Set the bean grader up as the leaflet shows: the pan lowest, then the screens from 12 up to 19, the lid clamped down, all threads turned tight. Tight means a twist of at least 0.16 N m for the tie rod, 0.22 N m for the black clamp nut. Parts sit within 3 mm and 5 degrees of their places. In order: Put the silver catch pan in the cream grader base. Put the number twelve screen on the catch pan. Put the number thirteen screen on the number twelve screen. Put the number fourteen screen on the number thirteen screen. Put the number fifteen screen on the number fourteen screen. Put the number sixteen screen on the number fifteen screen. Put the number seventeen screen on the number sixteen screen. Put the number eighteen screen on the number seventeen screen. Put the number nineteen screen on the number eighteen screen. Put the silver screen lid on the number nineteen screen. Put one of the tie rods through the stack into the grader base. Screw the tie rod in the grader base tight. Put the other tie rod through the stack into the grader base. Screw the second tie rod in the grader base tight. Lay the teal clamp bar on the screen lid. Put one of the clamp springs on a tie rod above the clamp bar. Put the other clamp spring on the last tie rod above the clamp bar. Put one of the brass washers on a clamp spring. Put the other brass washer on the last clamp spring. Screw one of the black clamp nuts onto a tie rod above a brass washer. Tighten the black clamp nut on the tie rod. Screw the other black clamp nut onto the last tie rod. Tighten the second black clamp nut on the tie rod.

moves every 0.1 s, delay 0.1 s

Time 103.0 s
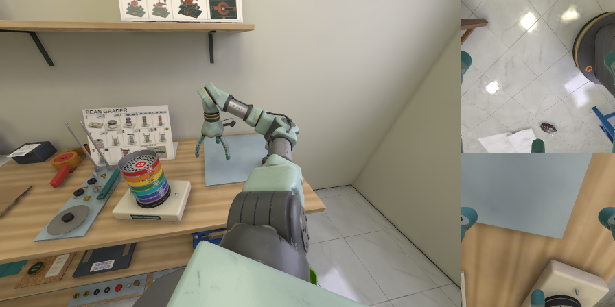C536 R483599387500600500486500401137t500423647i566538647m434538647e545564364 L394584127500600500505500600142t500582647i571459647m429459647e457512099 E430537

B532545436
B527539445
B522531455
B515522468
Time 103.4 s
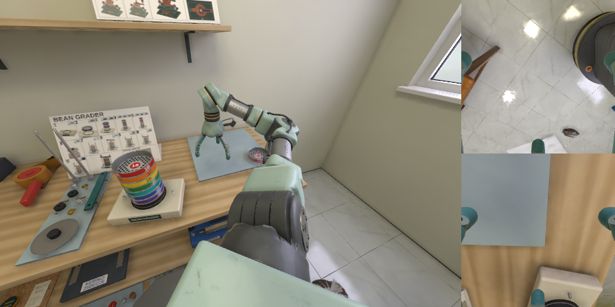C536 R484599387500600500486500401137t500423647i566538647m434538647e545564366 L395585127500600500505500600142t500582647i571459647m429459647e462512099 E430537

B508512482
hold
hold
hold
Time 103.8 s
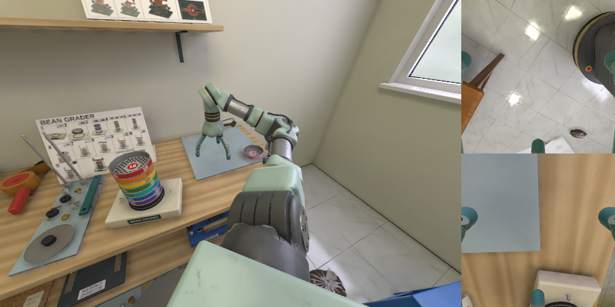C536 R484599387500600500486500401137t500423647i566538647m434538647e546565364 L395584127500600499505501600142t500582647i571459647m429459647e458512098 E430537

hold
hold
hold
hold
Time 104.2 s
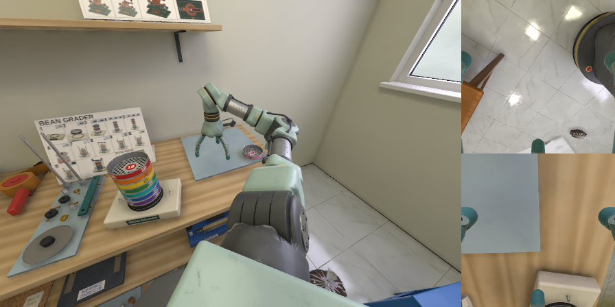C536 R483599387500600500486500401137t500423647i566538647m434538647e545564364 L394584127500600499505501600142t500582647i571459647m429459647e457512098 E430537

hold
hold
hold
hold
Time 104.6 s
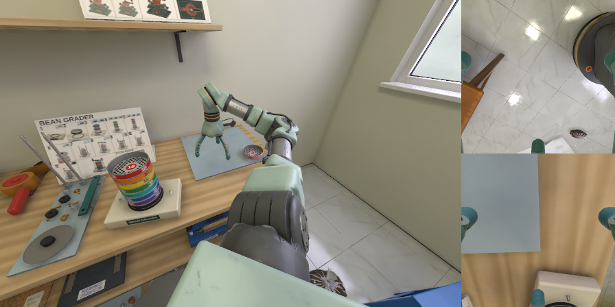C536 R483599387500600500486500401137t500423647i566538647m434538647e545564364 L394584127500600499505501600142t500582647i571459647m429459647e457512098 E430537

R506500504
R512502511500499500500
R521505522500497500500e508502497
R526506531500496500500e510496497
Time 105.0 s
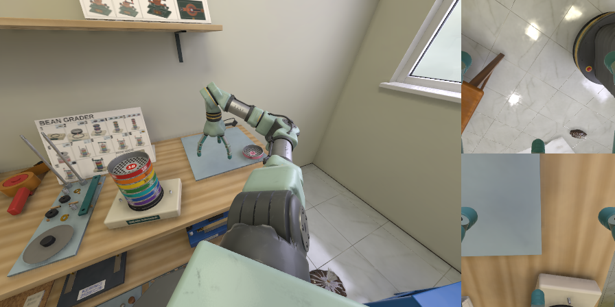C536 R486600389500600500487500401137t500423647i566538647m434538647e546565363 L394584127500600499505501600142t500582647i571459647m429459647e457512098 E430537

R529507538500495500500e509495497
R529506542501494500500e504495499
R529505541501494500500
R529504539501494500500
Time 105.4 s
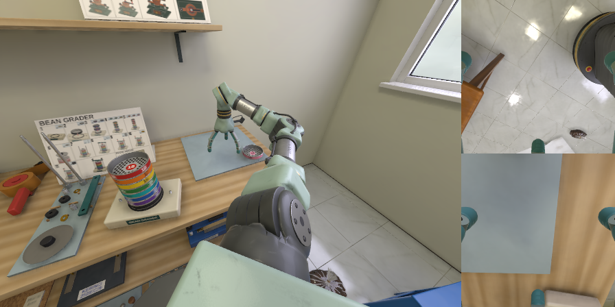C536 R497603405500600500494500400137t500423647i566538647m434538647e549564362 L394584127500600499505501600142t500582647i571459647m429459647e457512098 E430537

R529503536501494500500
R530503534501494500500
R532503531501494499500
R535505529501494499500
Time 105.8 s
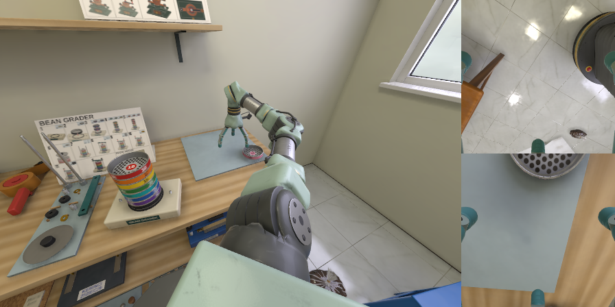C536 R506605417499600499501499400137t500423647i566538647m434538647e548563362 L394584127500600499505501600142t500582647i571459647m429459647e457512098 E430537

R541510526501493499500
R548516523501493500500
R550521516500493500500
R547525509500494500500
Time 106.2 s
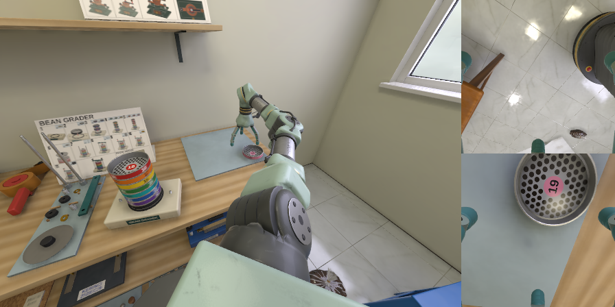C536 R522609426500600500509500400137t500423647i566538647m434538647e548562363 L394584127500600499505501600142t500582647i571459647m429459647e457512098 E430537

R535526503501495499500
R524524500
R512518499
R505512499
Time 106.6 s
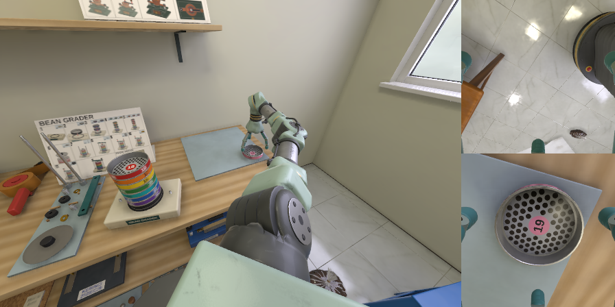C536 R534619428500600500515500401137t500423647i566538647m434538647e551567361 L394584127500600499505501600142t500582647i571459647m429459647e457512098 E430537

R501506499
hold
hold
hold
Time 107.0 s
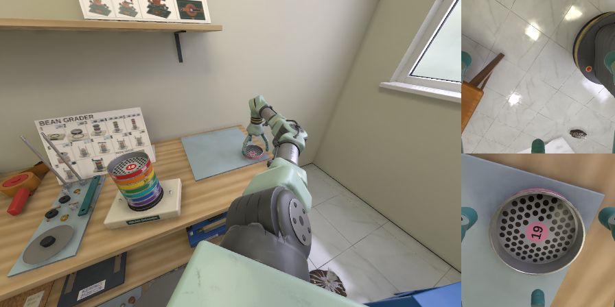C536 R534621428500600500515500401137t500423647i566538647m434538647e552568360 L394584127500600499505501600142t500582647i571459647m429459647e457512098 E430537

R500507499
R500516499
R500521499
R500518499
R500510499
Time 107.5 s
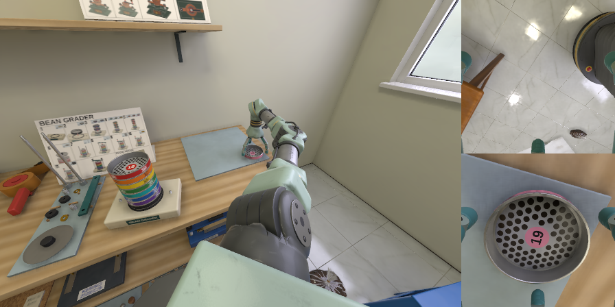C536 R534627428501600500515500401137t500423647i566538647m434538647e552571360 L394584127500600499505501600142t500582647i571459647m429459647e457512098 E430537

hold
hold
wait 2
Rt500504500i497498500m503499500
Rt500512500i490495500m509495500
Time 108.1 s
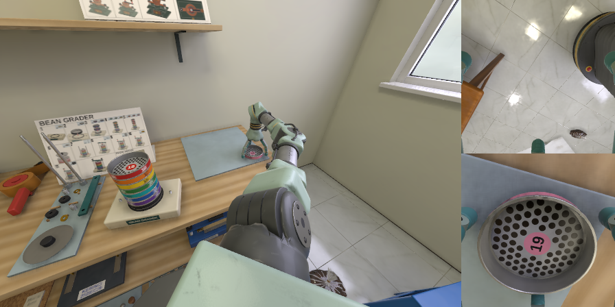C536 R534629428500600500515500401137t500423647i566538647m434538647e552571360 L394584127500600499505501600142t500582647i571459647m429459647e457512098 E430537

Rm509495499
Rt500508499i491495499m509495499
Rt500501500i497498500m503498500
Rt500496501i497498501m503498501
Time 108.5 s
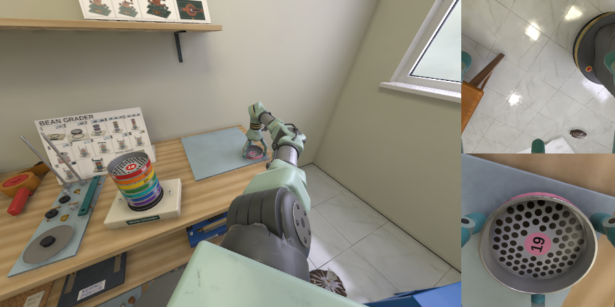C536 R534629428500600500515500401116t500434647i557533646m443533646e552571360 L394584127500600499505501600142t500582647i571459647m429459647e457512098 E430537

Rt500502502i490494502m510494502
Rt500509502i483490501m518490501
Rt500512501i482490500m518490500
R501494499m517491500
R501488499
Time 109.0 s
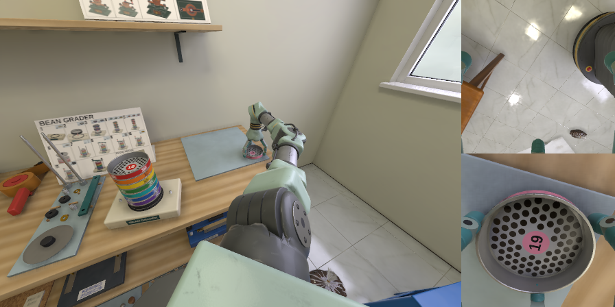C536 R534629428500600500515500401113t500432648i555531647m445531647e552571360 L394584127500600499505501600142t500582647i571459647m429459647e457512098 E430537

R501480499
R500475498
R494473494i483491501
R487474489
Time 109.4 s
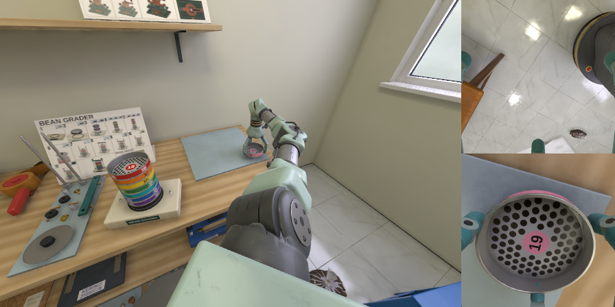C536 R534624428500600500515500401113t500432648i555531647m445531647e552569360 L394584127500600499505501600142t500582647i571459647m429459647e457512098 E430537

R478475484
R472474479
R465471475
R461468471
